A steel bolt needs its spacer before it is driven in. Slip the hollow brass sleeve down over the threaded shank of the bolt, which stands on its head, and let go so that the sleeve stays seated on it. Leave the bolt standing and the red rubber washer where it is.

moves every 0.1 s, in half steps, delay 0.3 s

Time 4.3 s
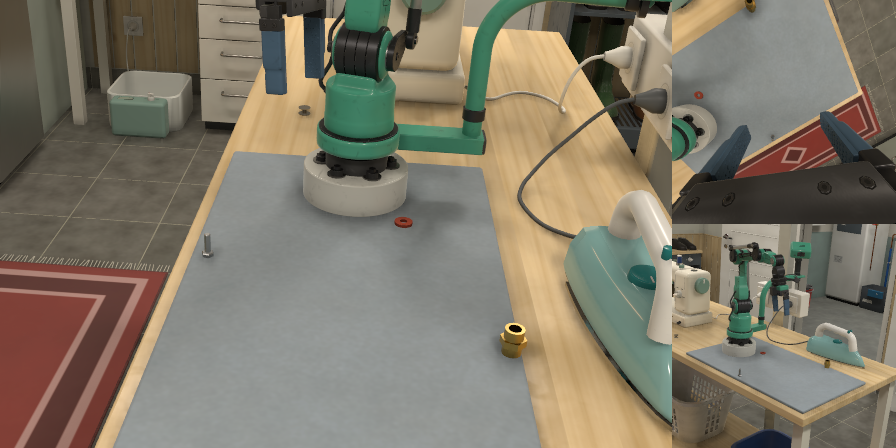C529 R494571449506599485460489409076

hold
R504506493499500499500
R512516481498500496500
R523530465497498495500
R535542451497498492500
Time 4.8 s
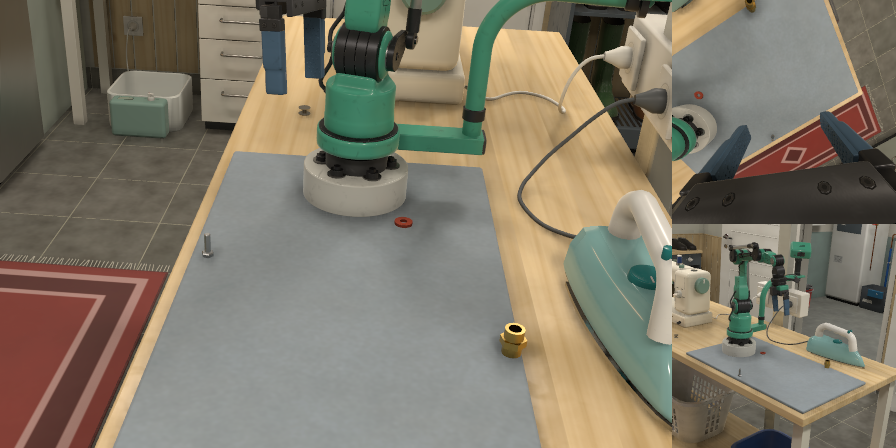C529 R494571449506599485460489409076

R549556445496498489500
R563568441493496486500
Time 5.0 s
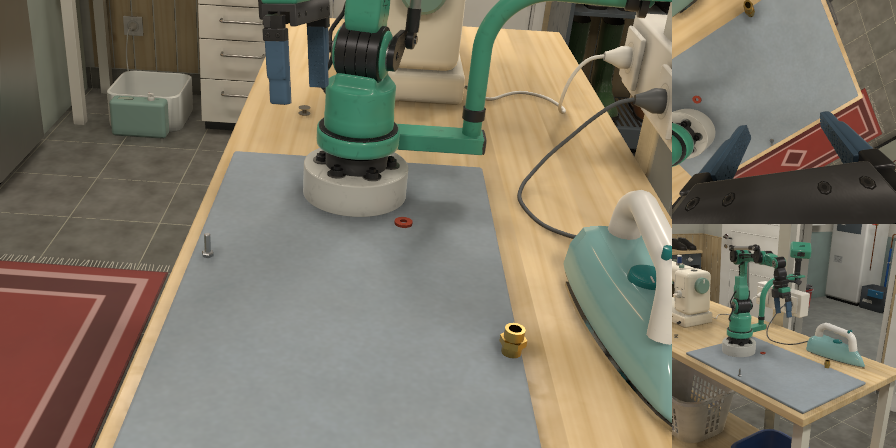C529 R496574446508598484460489409076

R573574444495496485500
R578574454496498483482
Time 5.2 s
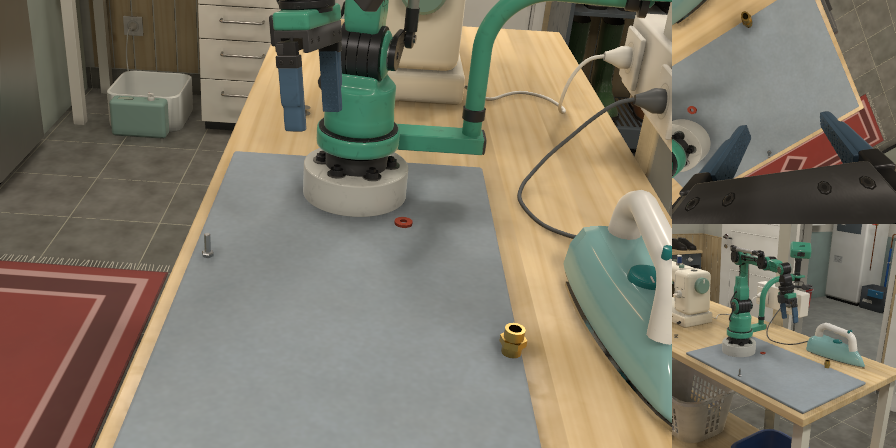C529 R500579440511598483460489409076

R583574467496498483500
R586574478499496483500
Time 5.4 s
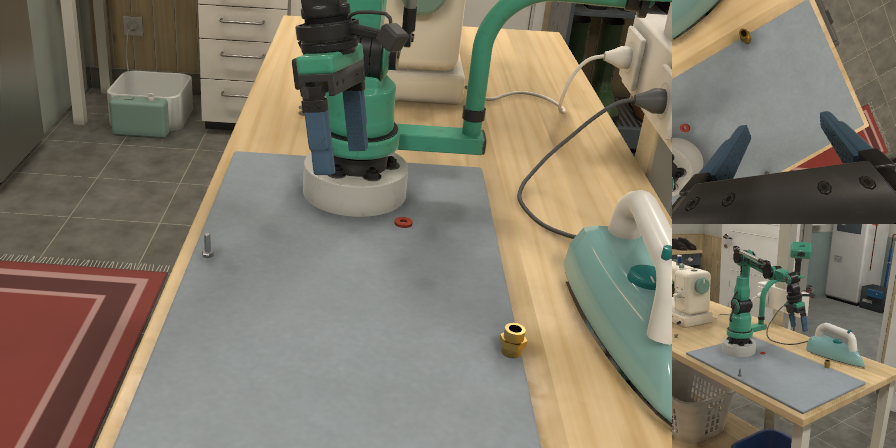C529 R508587434517597481461489408076

R588574487499496483500
R592576499500496482500
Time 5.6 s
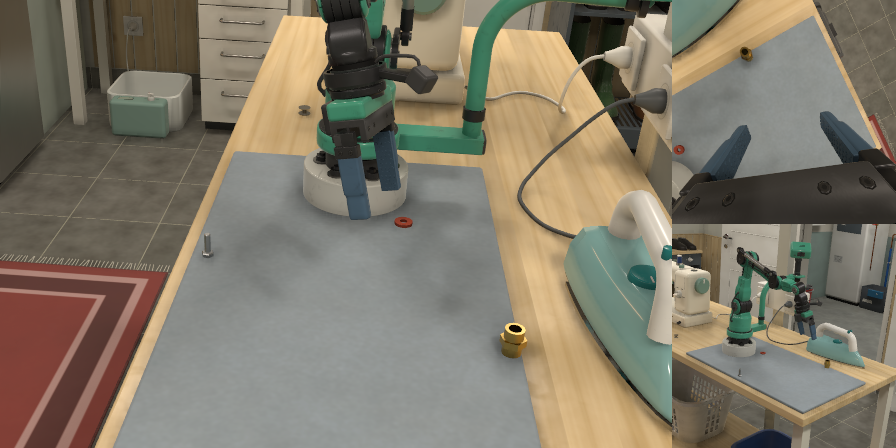C529 R517595429523595481461491408074

R583566509502498483500
R569554516502498486500
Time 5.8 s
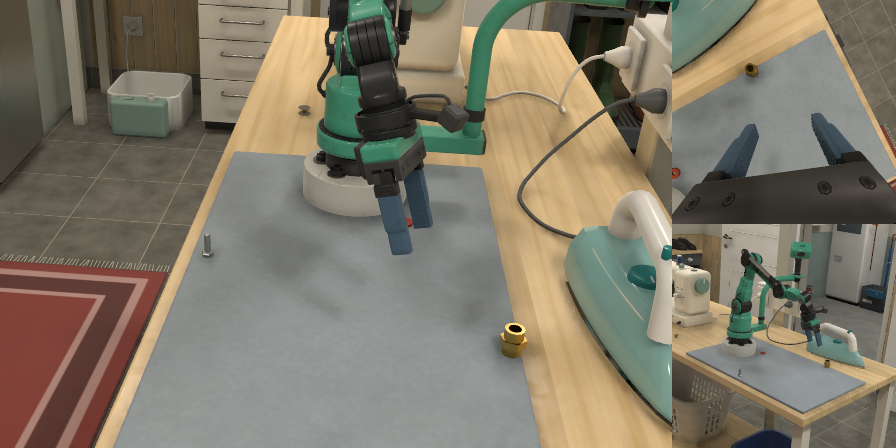C529 R526603428529594481462493408058

R553540515504498490500
R535526512502498494500
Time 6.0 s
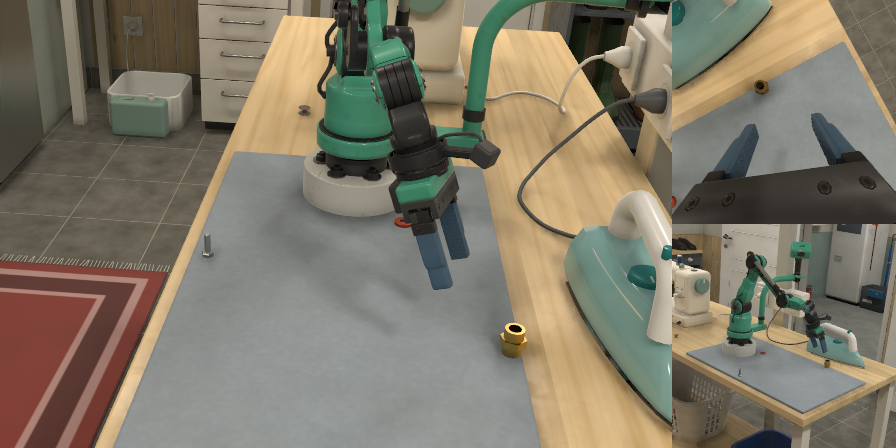C529 R536612428535592481463495407058

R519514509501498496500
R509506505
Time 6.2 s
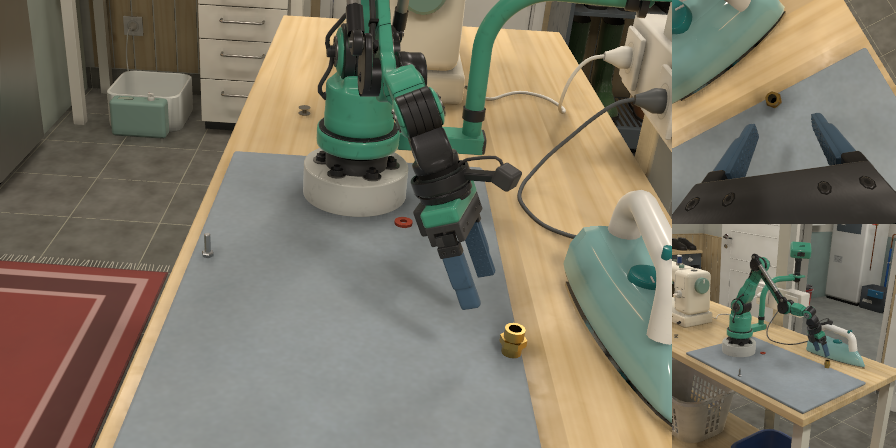C529 R543617430540590483463498407058

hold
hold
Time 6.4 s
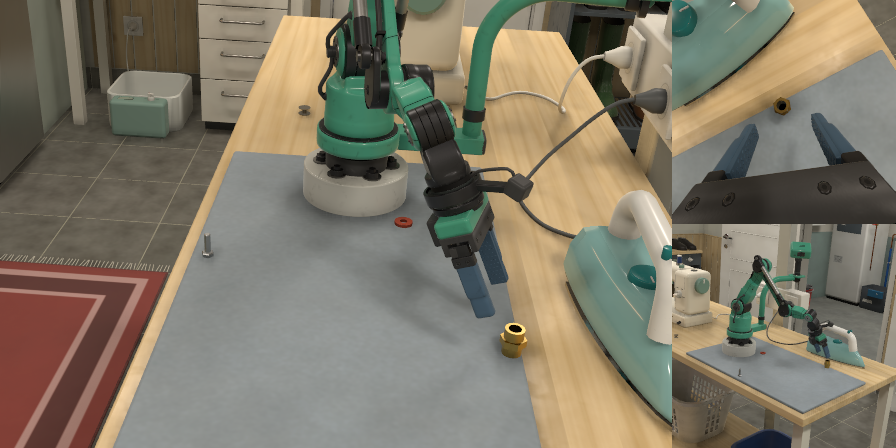C529 R546619431541589483464499407058

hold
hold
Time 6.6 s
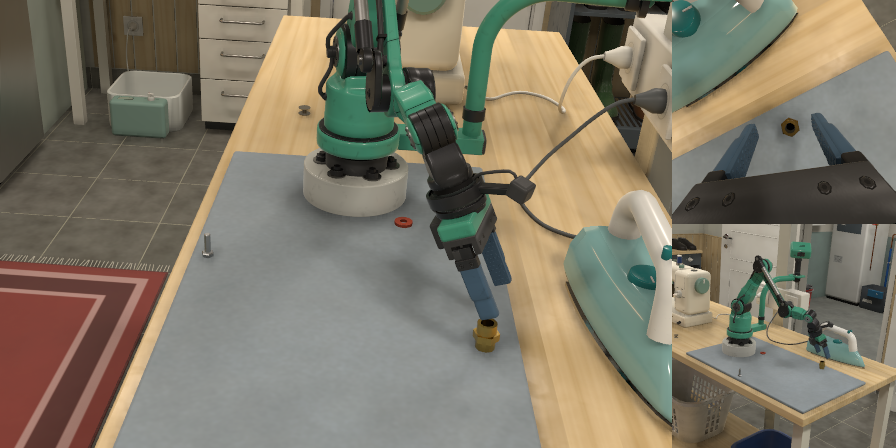C529 R547620432542589484464500407058

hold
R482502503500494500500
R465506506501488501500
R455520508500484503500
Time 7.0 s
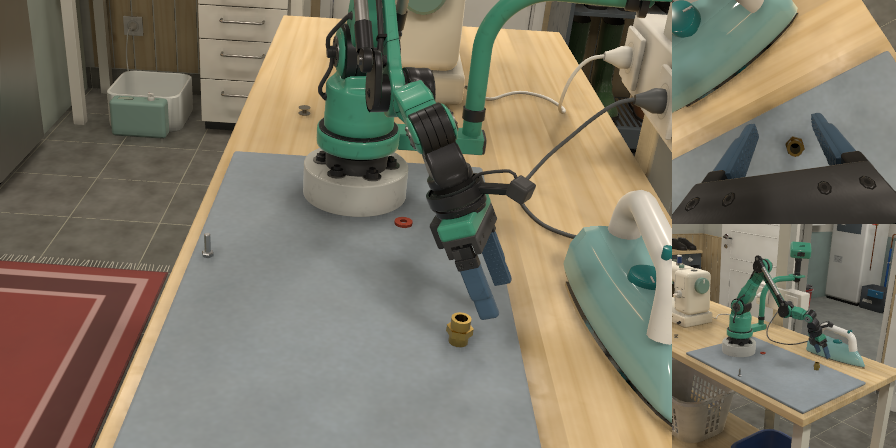C529 R547620431542589484464500407058

R459536507500482503484
R479540503501486501500
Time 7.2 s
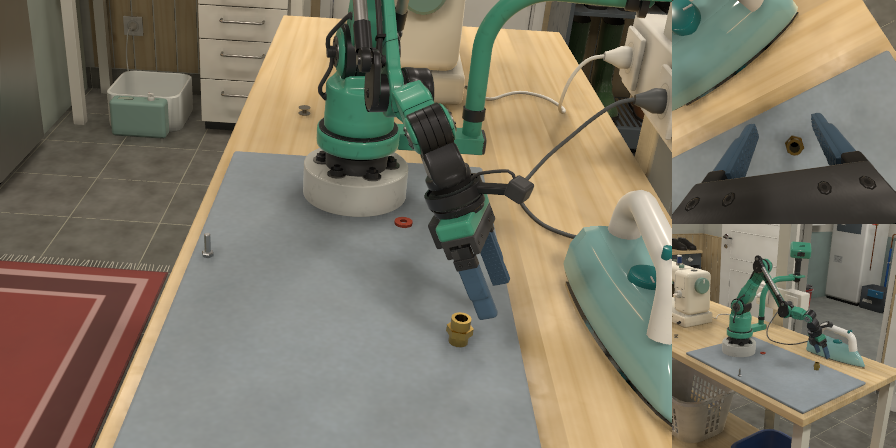C529 R546620432543589485466500406058

R500536500
R508526499
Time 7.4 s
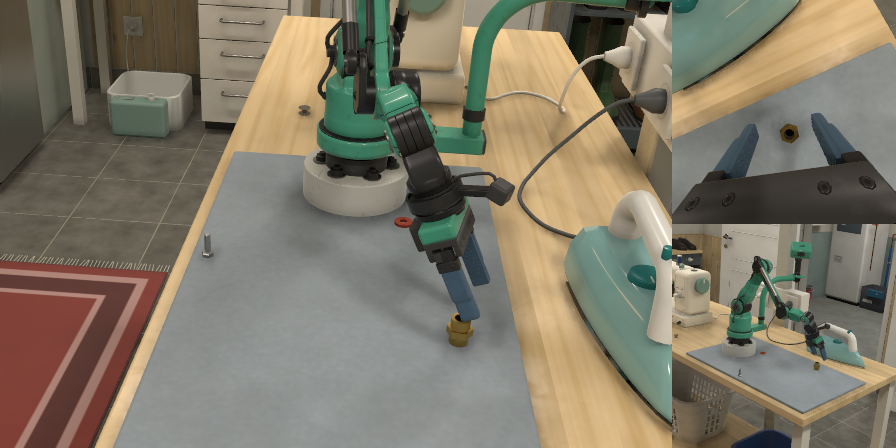C529 R541622433543590487471500404058

R506516500
hold
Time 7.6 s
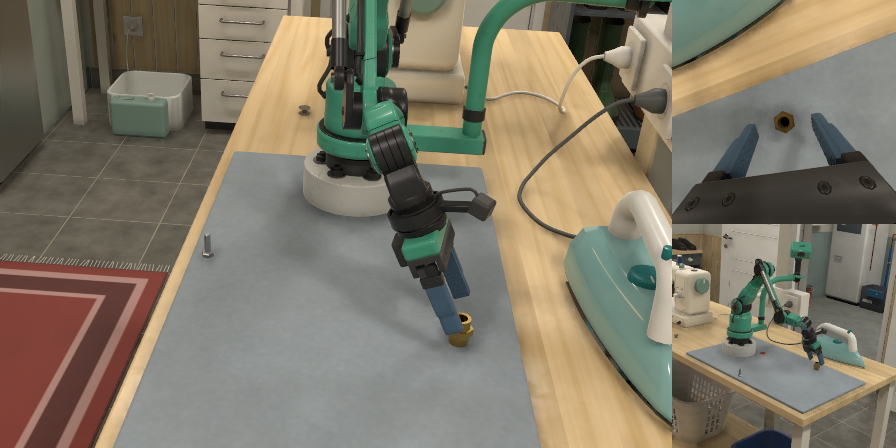C529 R538626433543590490477500403050

R501502499
R501500499500500500471
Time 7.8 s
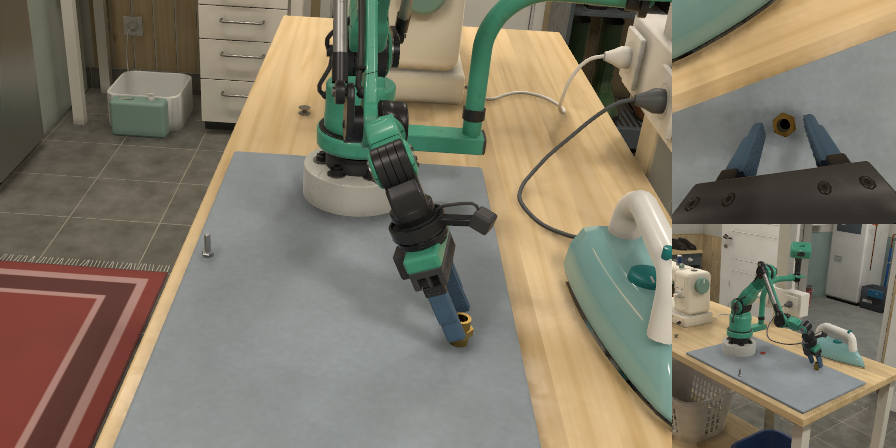C529 R539629433543590490477500403042

R500500500
hold
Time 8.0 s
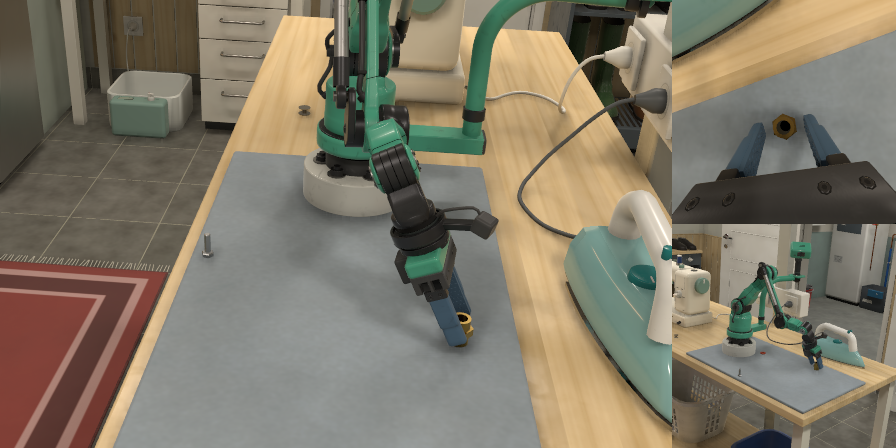C529 R539630433543590490477500403042

hold
hold
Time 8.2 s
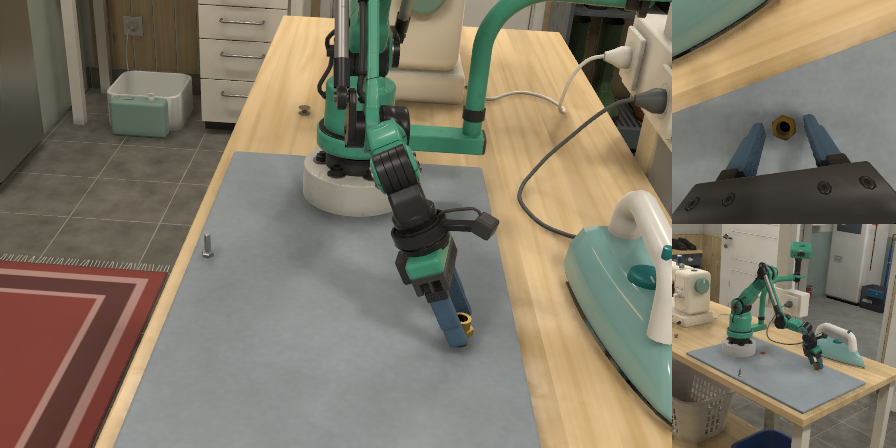C529 R539630433543590490477500403042

hold
hold
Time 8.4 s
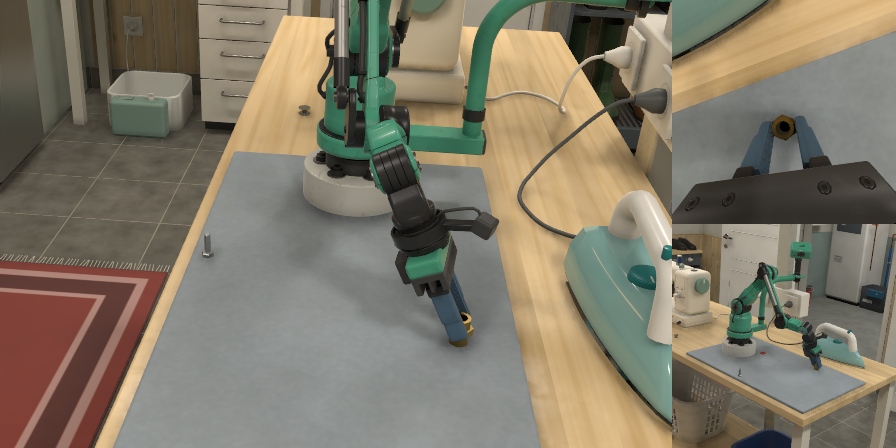C529 R539630433543590490477500403024

hold
R500486500
R497468500
R483454501500506500500
R462448501500512500500
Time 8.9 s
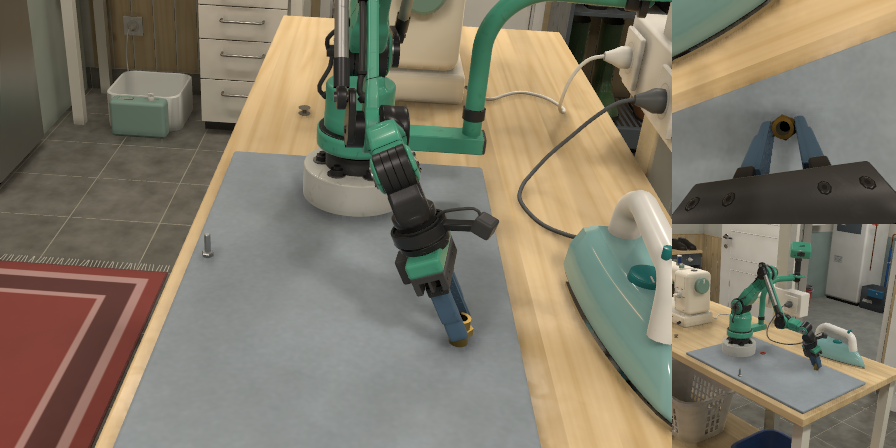C529 R539630433543590490477500403023

R429462504500520500500
R401482509500528500500
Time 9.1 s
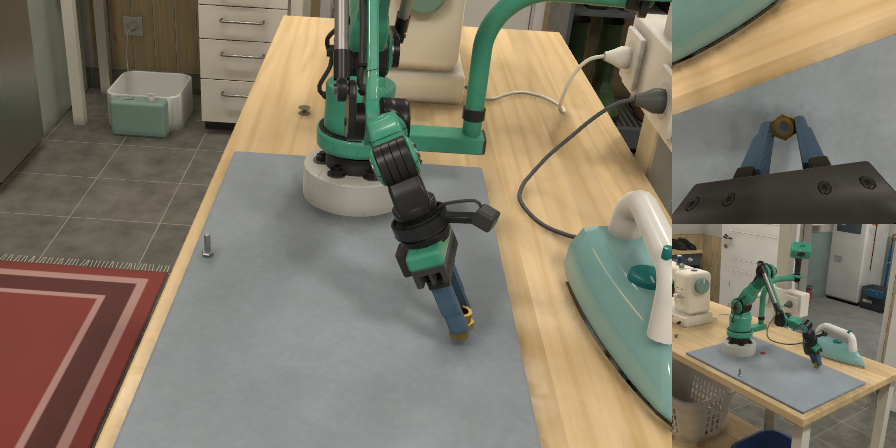C529 R539627433543590490477500403023

R391492518499534501500
R387494528499536501500
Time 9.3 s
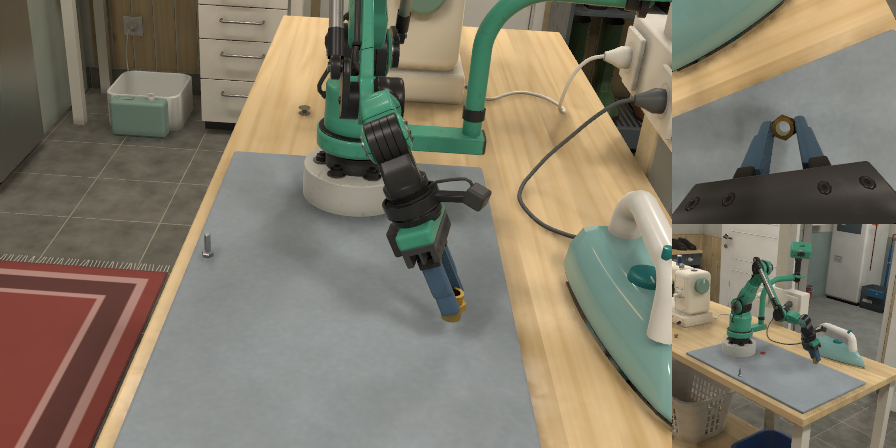C529 R535621433542590489473500404023

R388496537500538500500
R391498545501538501500
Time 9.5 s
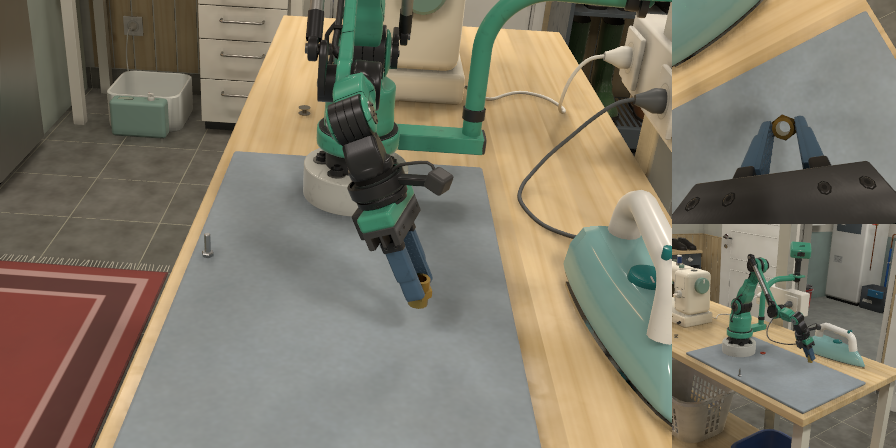C529 R524619434541590484463500407023

R396500555501538501500
R402500563501538501500
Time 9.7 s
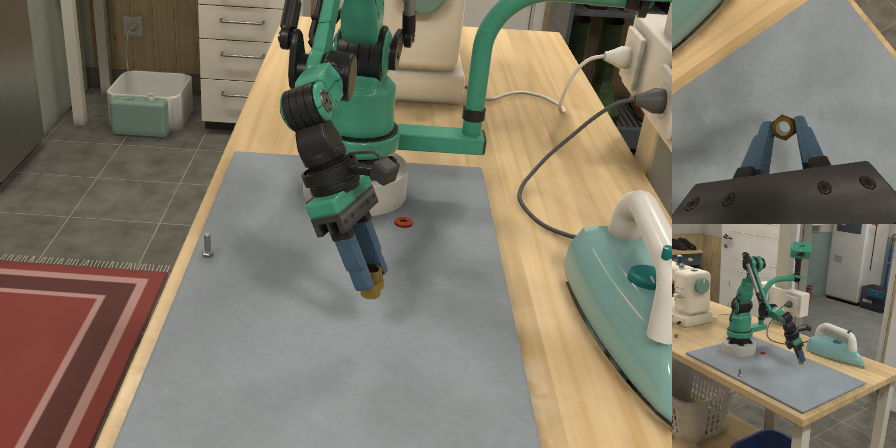C529 R512618436538590478451500413023

R407502572500540500500
R413504581500542500500
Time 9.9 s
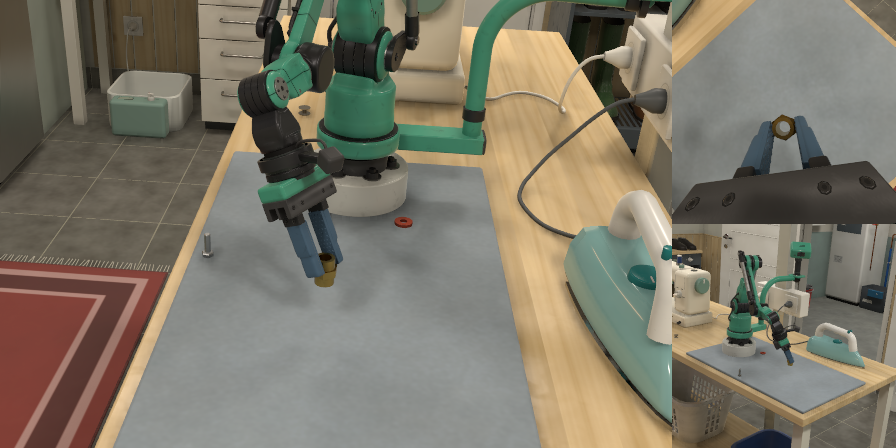C529 R500618441535590473439500421023

R423506587501542501500
R433508591501542501500
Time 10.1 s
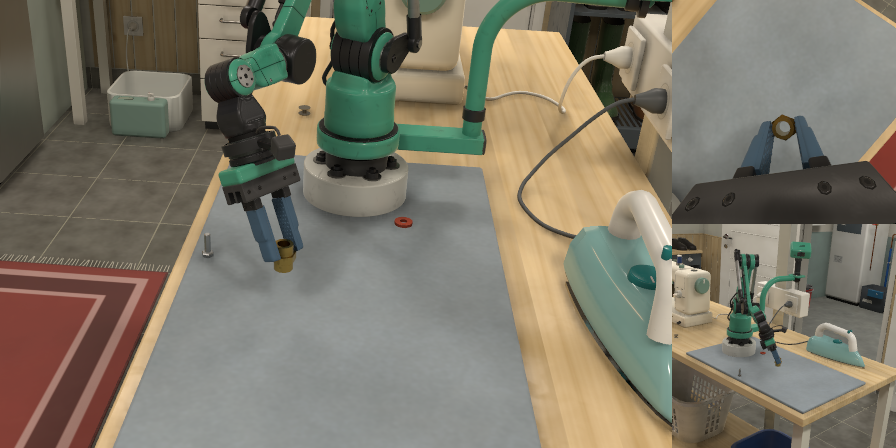C529 R489617447531590469429500430023

R449508585501538501500
R463508572501530501500
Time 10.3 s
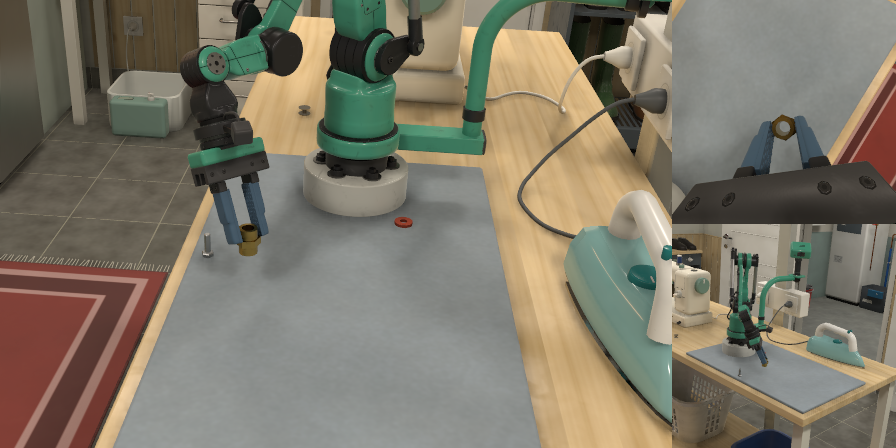C529 R480618456526589463418500442023

R476506554501522501500
R485504535503516500500
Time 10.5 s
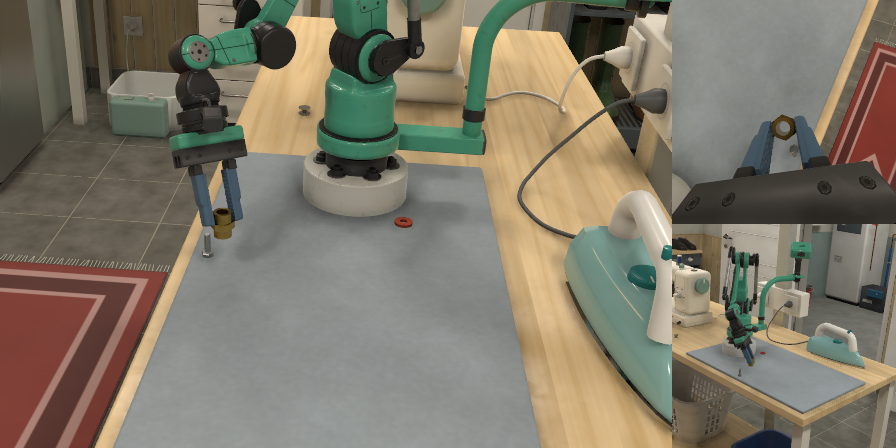C529 R472618466520589460410500456023

R494502519
R499500507500502500500
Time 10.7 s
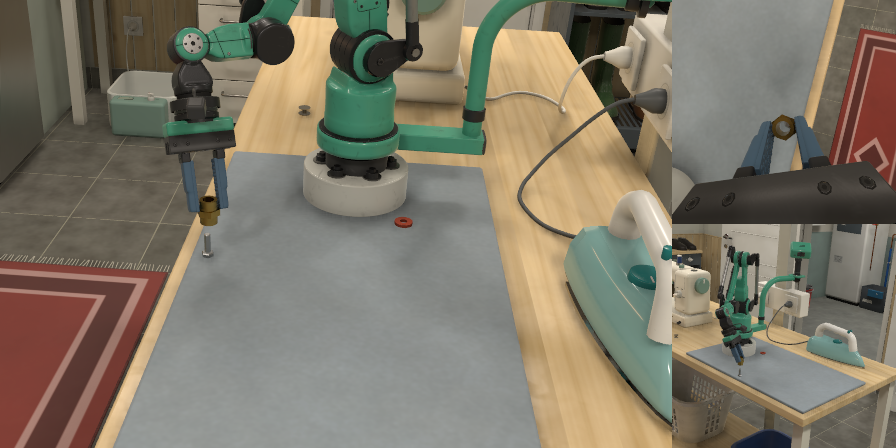C529 R468619474515590458406500467023

R499500501
hold
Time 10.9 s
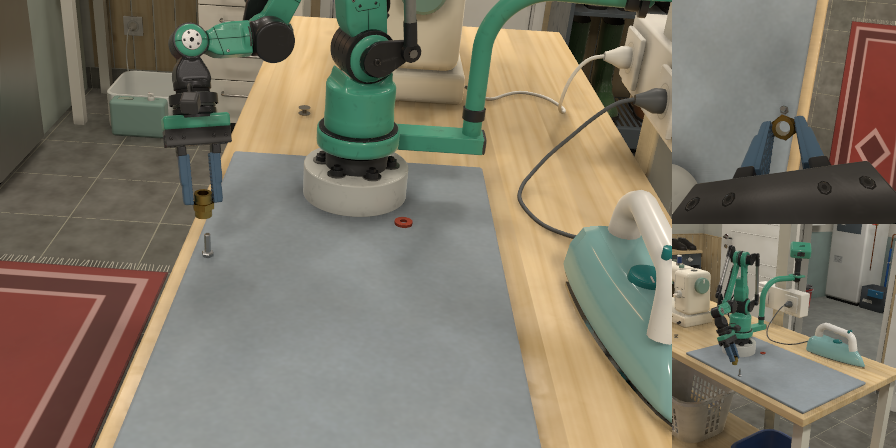C529 R466620478512590458404500473023

hold
hold
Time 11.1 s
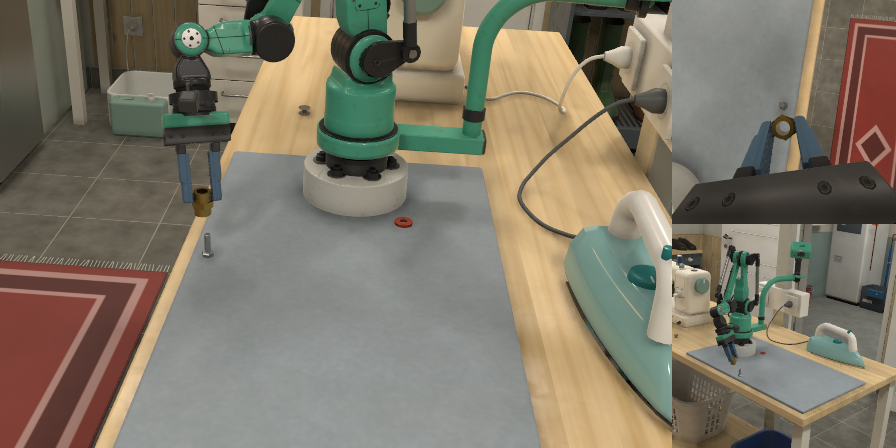C529 R466620479512590458403500474023

hold
R502502491
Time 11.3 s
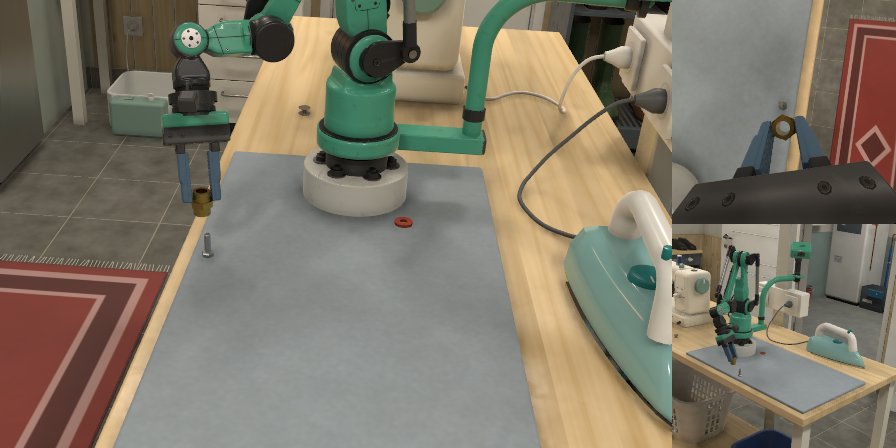C529 R466620479511590458403500474023

R506502481
R507502477
R507504474
R504506477
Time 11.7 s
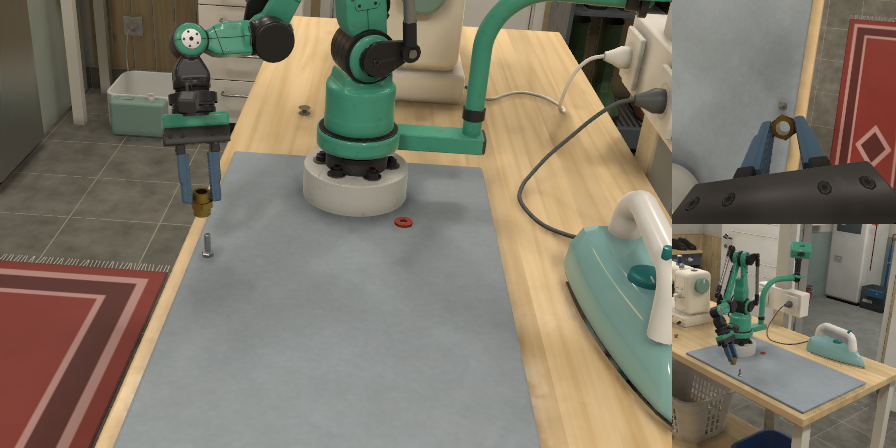C529 R466620478511590458403500474023

R503506484
R502506491
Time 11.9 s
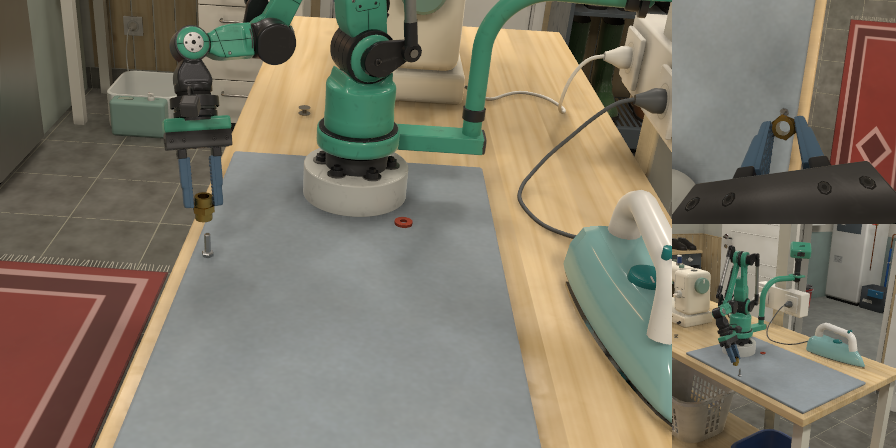C529 R467620475511590458403500474023

R501508496
R501510499
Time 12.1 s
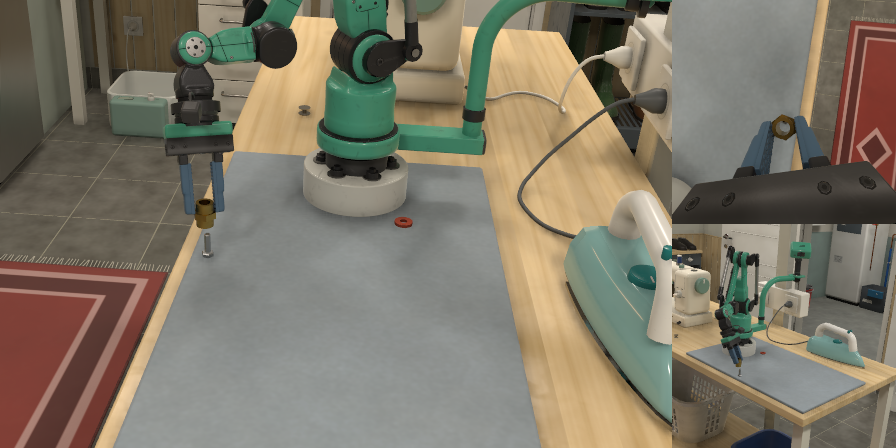C529 R467621473511590458403500474023

R500512500
R500516500
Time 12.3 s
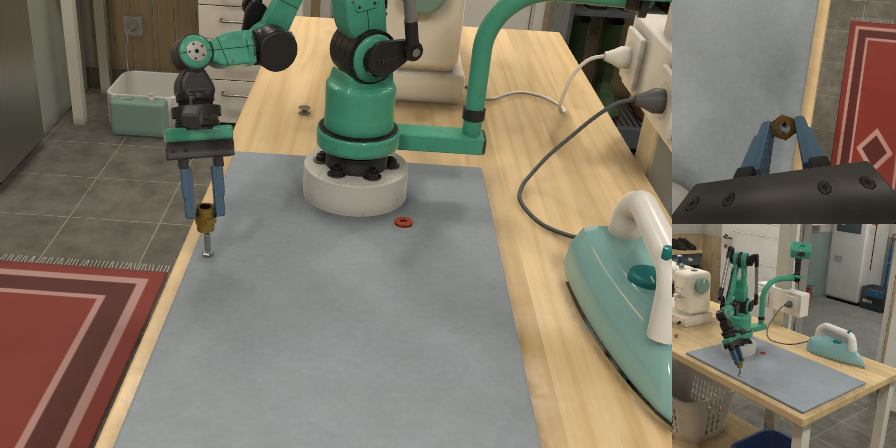C529 R468621472511590458403500474023

R500520500
R500520500
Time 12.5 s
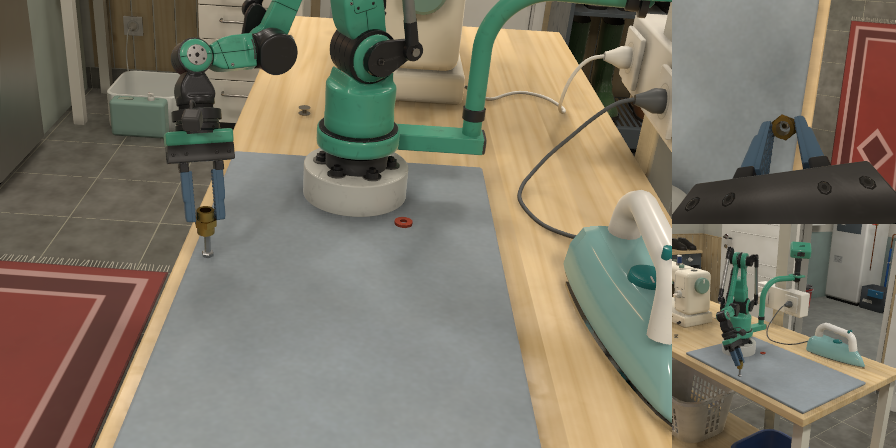C529 R468623471511590458403500474023

R500518500
R500512500
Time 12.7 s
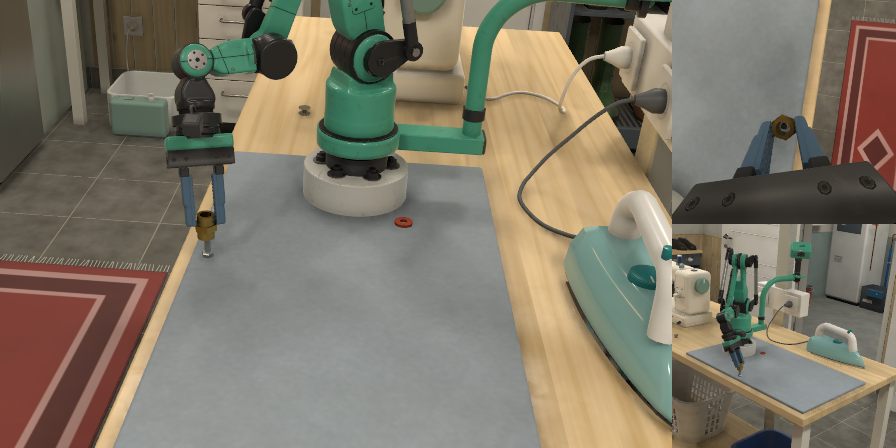C529 R468624471511590458403500474023

R500508500
R500506500
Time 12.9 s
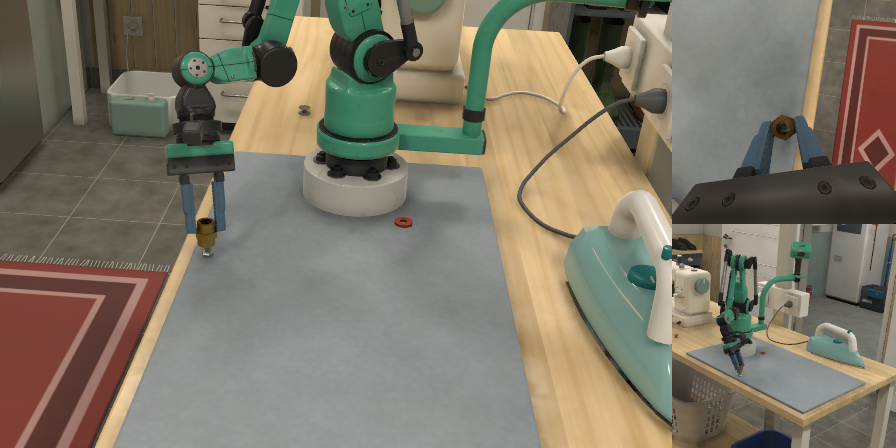C529 R468627471511590458403500474023

hold
hold
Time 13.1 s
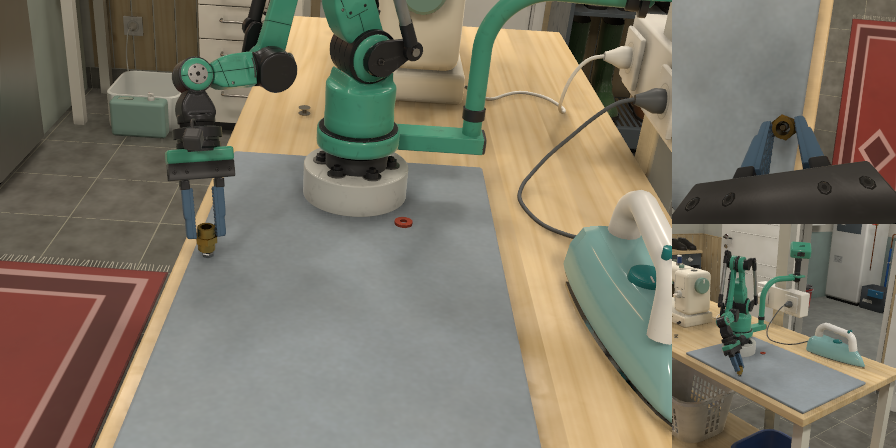C529 R468628471511590458403500474023

hold
hold
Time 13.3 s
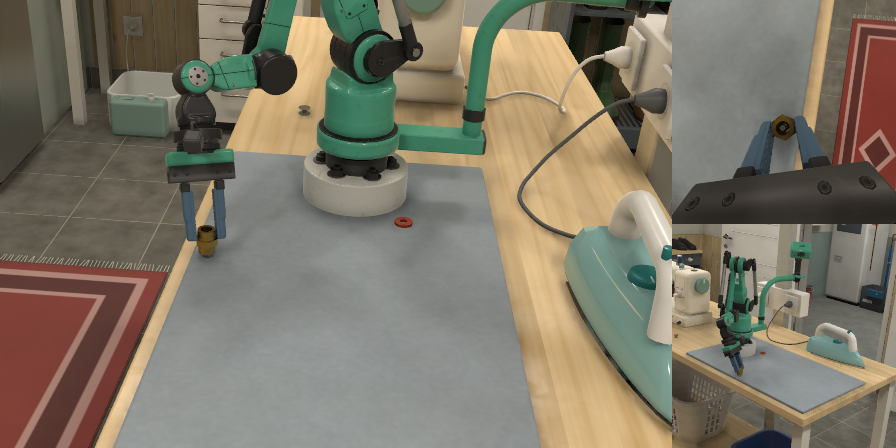C529 R468629471511590458403500474023

R501502501500500500519
hold
R499500501
hold
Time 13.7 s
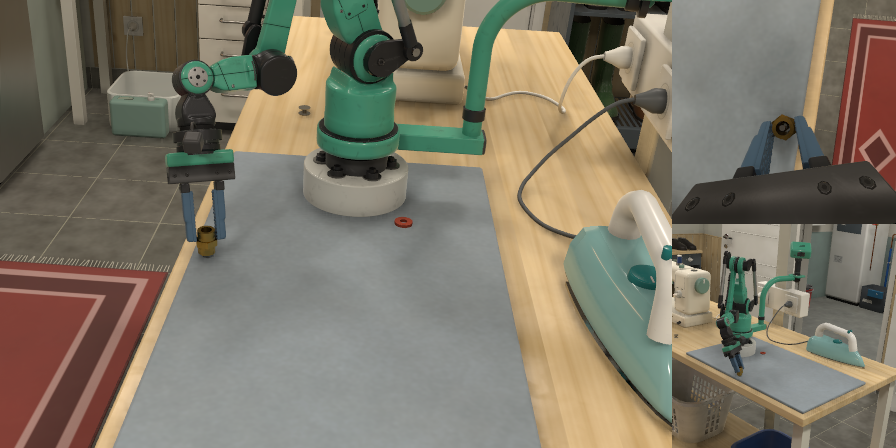C529 R468629471511590458403500474023

hold
hold
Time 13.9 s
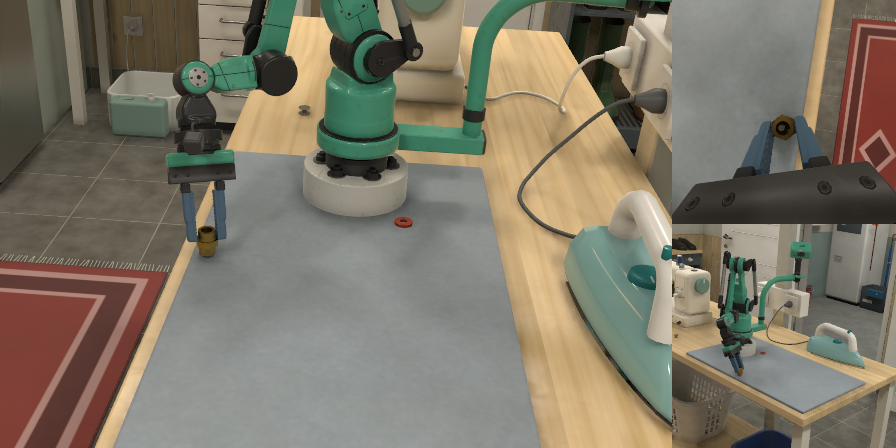C529 R468629472511590458403500474023

R500498500
R500488500
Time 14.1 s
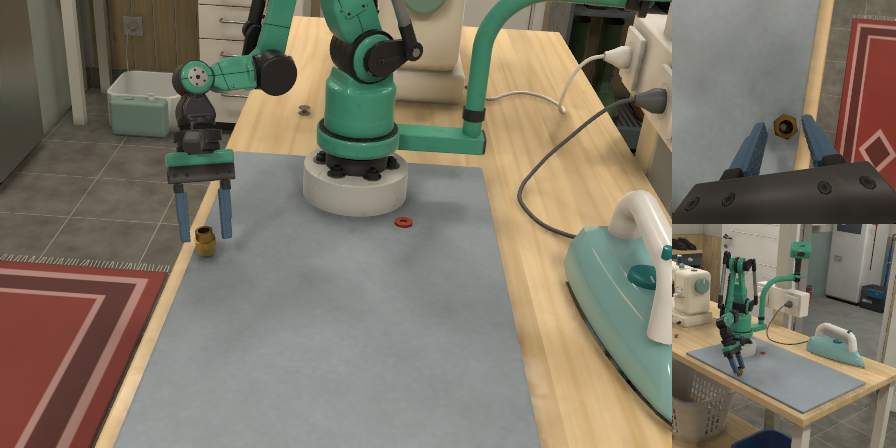C529 R468629472512590458403500474042

R500474503
R499456507
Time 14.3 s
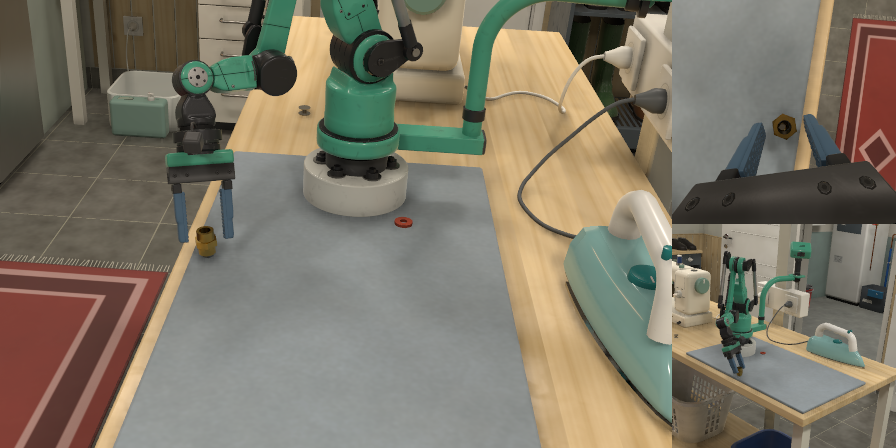C529 R468629472511590458403500474042

R498442511
R495442517
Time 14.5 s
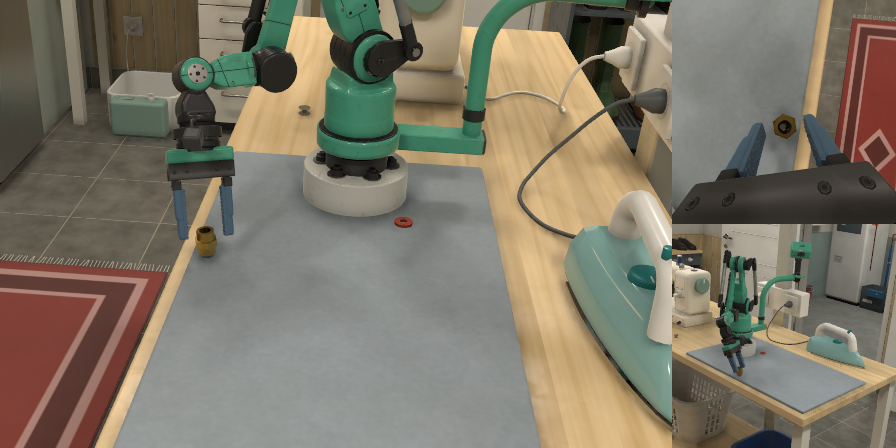C529 R468627472511590458403500474042

R494444522
R496458520
